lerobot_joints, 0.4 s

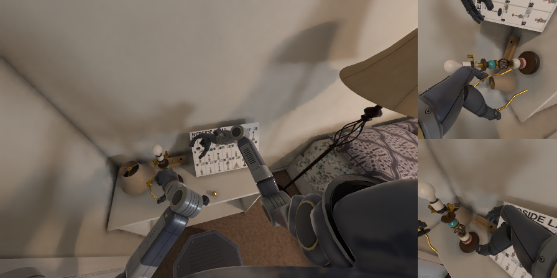R joints 30 25 -37 81 62 -70 -1, 513 -48 267, -24 67 -71, 94 34 0, 70, tips 16 4 125, 24 89 126, 7 89 126, -10 41 66, -22 39 59. L joints -40 -1 -13 114 -54 -100 13, 358 123 276, 9 66 -75, -99 15 1, 92, tips 16 7 124, 24 -101 126, 6 -97 125, -10 -42 56, -22 -42 51. Torso joints 726. Base. Camera 108 -18 842, 62 -15 -77, -23 -97 0
{"right_j1.pos": 29.8, "right_j2.pos": 24.6, "right_j3.pos": -36.6, "right_j4.pos": 81.2, "right_j5.pos": 61.6, "right_j6.pos": -69.9, "right_j7.pos": -1.3, "right_grip.pos": 73, "right_thumb_x.pos": 15.5, "right_thumb_y.pos": 4.2, "right_thumb_z.pos": 124.7, "right_index_x.pos": 23.6, "right_index_y.pos": 89.4, "right_index_z.pos": 125.5, "right_middle_x.pos": 6.7, "right_middle_y.pos": 89.5, "right_middle_z.pos": 125.8, "right_ring_x.pos": -9.7, "right_ring_y.pos": 40.5, "right_ring_z.pos": 65.7, "right_little_x.pos": -21.6, "right_little_y.pos": 38.6, "right_little_z.pos": 59.3, "left_j1.pos": -40.1, "left_j2.pos": -1.1, "left_j3.pos": -12.8, "left_j4.pos": 114.0, "left_j5.pos": -54.3, "left_j6.pos": -100.3, "left_j7.pos": 12.7, "left_grip.pos": 95, "left_thumb_x.pos": 15.6, "left_thumb_y.pos": 7.3, "left_thumb_z.pos": 123.7, "left_index_x.pos": 23.8, "left_index_y.pos": -101.3, "left_index_z.pos": 125.7, "left_middle_x.pos": 6.3, "left_middle_y.pos": -97.2, "left_middle_z.pos": 125.1, "left_ring_x.pos": -9.8, "left_ring_y.pos": -42.0, "left_ring_z.pos": 56.2, "left_little_x.pos": -21.7, "left_little_y.pos": -41.5, "left_little_z.pos": 51.0, "t1.pos": 726.0, "forward.pos": 0.0, "left.pos": 0.0, "turn_left.pos": 0.0}

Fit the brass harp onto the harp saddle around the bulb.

{"right_j1.pos": 29.8, "right_j2.pos": 24.6, "right_j3.pos": -36.6, "right_j4.pos": 81.2, "right_j5.pos": 61.6, "right_j6.pos": -69.9, "right_j7.pos": -1.3, "right_grip.pos": 73, "right_thumb_x.pos": 15.2, "right_thumb_y.pos": 3.6, "right_thumb_z.pos": 124.3, "right_index_x.pos": 23.6, "right_index_y.pos": 89.6, "right_index_z.pos": 125.4, "right_middle_x.pos": 6.7, "right_middle_y.pos": 89.4, "right_middle_z.pos": 125.8, "right_ring_x.pos": -9.7, "right_ring_y.pos": 40.6, "right_ring_z.pos": 65.8, "right_little_x.pos": -21.4, "right_little_y.pos": 38.7, "right_little_z.pos": 58.9, "left_j1.pos": -41.6, "left_j2.pos": 0.3, "left_j3.pos": -14.5, "left_j4.pos": 116.9, "left_j5.pos": -58.6, "left_j6.pos": -95.4, "left_j7.pos": -3.6, "left_grip.pos": 80, "left_thumb_x.pos": 16.3, "left_thumb_y.pos": -7.7, "left_thumb_z.pos": 125.7, "left_index_x.pos": 23.4, "left_index_y.pos": -97.5, "left_index_z.pos": 126.5, "left_middle_x.pos": 6.3, "left_middle_y.pos": -93.2, "left_middle_z.pos": 125.2, "left_ring_x.pos": -10.1, "left_ring_y.pos": -41.4, "left_ring_z.pos": 56.4, "left_little_x.pos": -21.0, "left_little_y.pos": -40.7, "left_little_z.pos": 51.3, "t1.pos": 726.0, "forward.pos": 0.2, "left.pos": -0.1, "turn_left.pos": 0.0}
